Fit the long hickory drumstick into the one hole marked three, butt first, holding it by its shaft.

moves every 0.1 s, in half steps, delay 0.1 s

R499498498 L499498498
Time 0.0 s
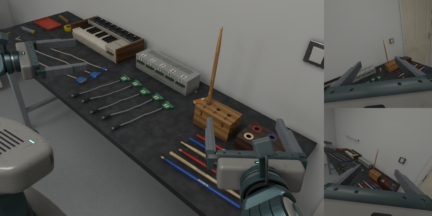C539 R546602367512519598599492490128e584654273 L443617461590507542542509410128e335672468

L510500500
L528504502498498501500
L555508506497498502500
L579512509497498502500
L600514512495496503500
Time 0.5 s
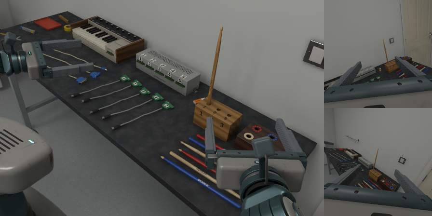C539 R545602367512519597599492490128e584654273 L449618462590508543542509410128e340671471

L611518514495496503500
L619518515495496503500
L622520516495496503500
L622520516495496503500
L621518517495494503460
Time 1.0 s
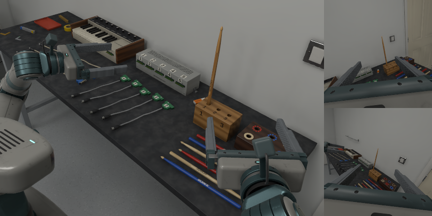C539 R546602367512519597599492490128e584654273 L474622466588513545544506411128e368670480

L621518517493494505460
L622518519493494505460
L621520521495496503470
L620520523495496503500
L619520525495496503500
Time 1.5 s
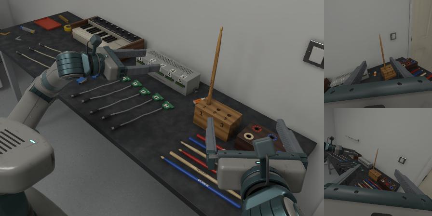C539 R546602367512519597599492490128e584654273 L501627470586518547547504412074e394671482

L619518525495496503500e591502484
L618518528495496503500
L616518532494494502500
L609518535494494502500
L599516534494496502500
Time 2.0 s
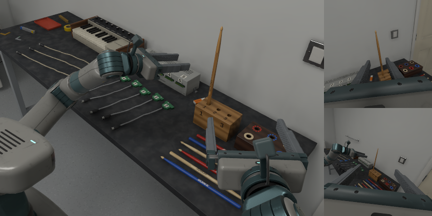C539 R546602367512519597599492490128e584654273 L527631476584523549550501414058e415671478

L579512534497498502500
L558508528497498502500
L535504522
hold
hold
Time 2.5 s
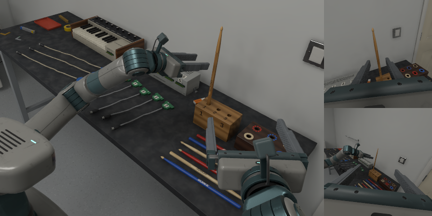C539 R546602367512519598599492490128e584653273 L542634482582526550552500415058e426670474

hold
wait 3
L493496500
hold
hold
hold
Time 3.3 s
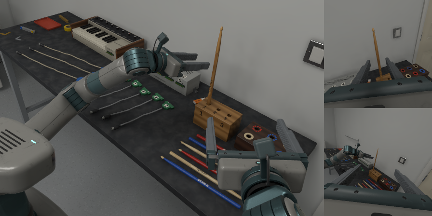C539 R546602367512519598599492490128e584654273 L542633483582526550552500415058e426670474

L501498502
L518504512
L541510525
L567520541
L584526552
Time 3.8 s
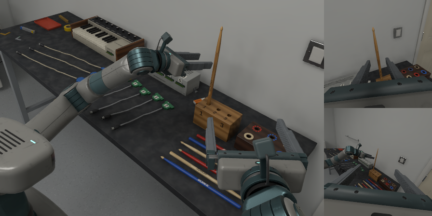C539 R546602367512519598599492490128e584654273 L546635486582526550552500415058e428671474

L583526550
L571522544
L549516532
L532510522
L515504511
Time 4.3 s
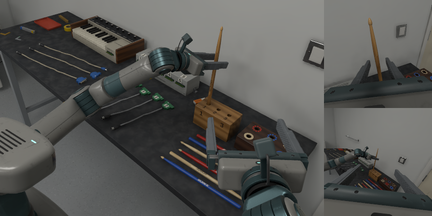C539 R546602367512519598599492490128e584653273 L562640495582527550552500415058e437671469

hold
hold
L497498499502500499460
L497498499500500500460
L497498499500500500460
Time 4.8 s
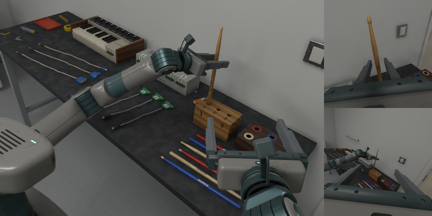C539 R546602367512519598599492490128e584653273 L564640496583526550552500415031e439672468

L496498501500500500482
hold
hold
L497482499
L497464499
L497438499
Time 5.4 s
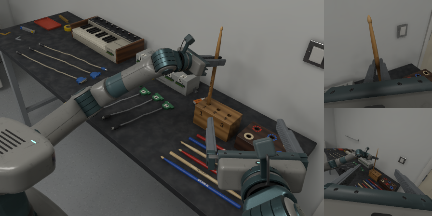C539 R546602367512519598599492490128e584653273 L563640496582526550552500415013e439671469

L496420498
L496410498
L498408497
L508414487
L520426476
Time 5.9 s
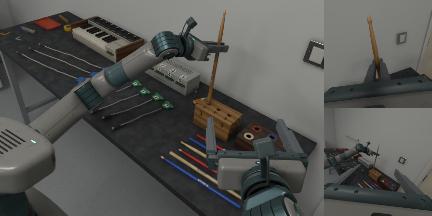C539 R546602367512519598599492490128e584653273 L564625496582526550552500414013e441660467

L538450460
L552472448
L559490441
L558498439
L552508445
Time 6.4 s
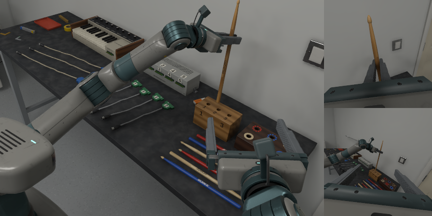C539 R546602367512519598599492490128e584653273 L573615488582526550552500414013e451650459

L542518455
L527526469
L513526484
L503518493
hold
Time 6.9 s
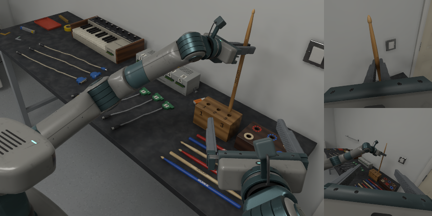C539 R546602367512519598599492490128e584653273 L582619479582526550552500415013e457651454

hold
L496498498
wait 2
L496502498
L496506498
L496512498
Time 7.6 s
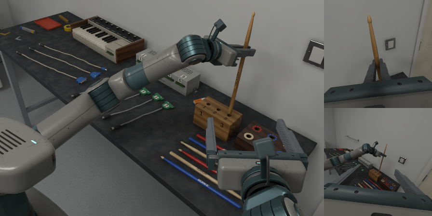C539 R546602367512519598599492490128e584653273 L582620479582526550552500415013e457652454

L497514499
L496516498
L496520498
L496532498
L497544499
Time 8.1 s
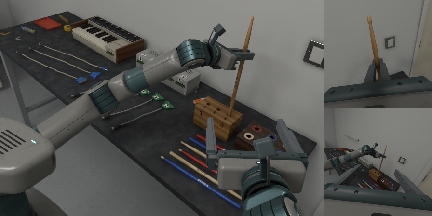C539 R546602367512519598599492490128e584653273 L582624478582526550552500415013e457655455

L497556499
L497560499
L496554501
L496544501
L497534499
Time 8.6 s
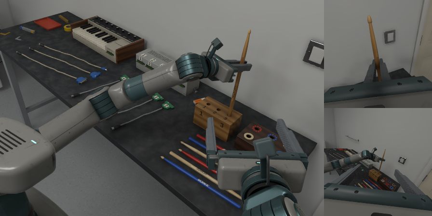C539 R546602367512519598599492490128e584653273 L582636479582526550552500415013e455664457

L497526499
hold
hold
L497504499
hold
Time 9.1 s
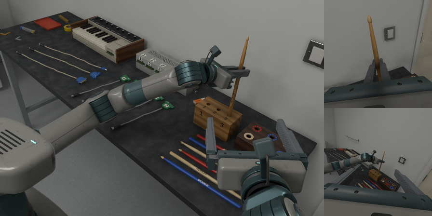C539 R546602367512519598599492490128e584653273 L581640478583525550552500415013e454668458

hold
L498502501498500501540
L497500499498500501540
L488498493500500500540
L475488485499500498540
L456482474499500498540
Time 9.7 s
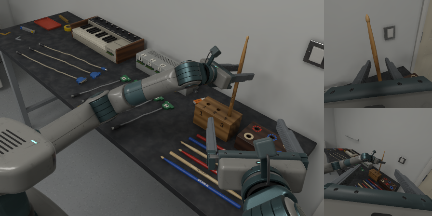C539 R546602367512519598599492490128e584653273 L581641478583526550552500415069e454668458

L441478467500500500540
L429476459500500500534
L420474453
L416472451
L416472451
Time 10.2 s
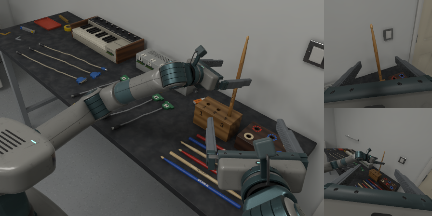C539 R546602367512519598599492490128e584653273 L568636470583525550552500414128e449668462

L426476459
L440480466
L462488480
L480492489
hold
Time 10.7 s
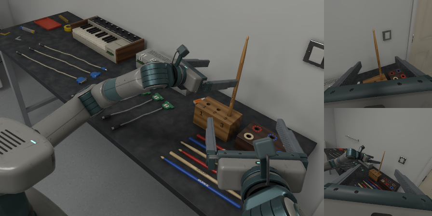C539 R546602367512519598599492490128e584653273 L555632463583526550552500415128e443667466

hold
hold
hold
hold
hold
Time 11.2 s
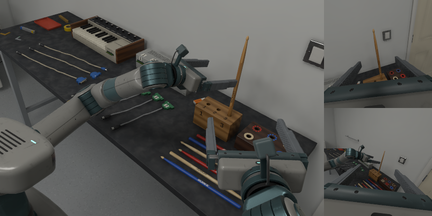C539 R546602367512519598599492490128e584653273 L555632462583526550552500415128e443667466

hold
hold
hold
hold
hold
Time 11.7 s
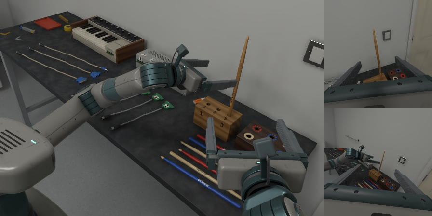C539 R546602367512519598599492490128e584653273 L555632462583526550552500415128e443667466

done
